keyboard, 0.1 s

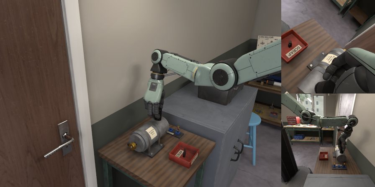R 92 513 923, 16 94 30, -45 34 -82, 42, tips 19 25 148, 31 86 150, 8 87 150, -13 49 80. Camera 673, 0 41 91, 100 -1 0

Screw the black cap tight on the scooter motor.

> q9
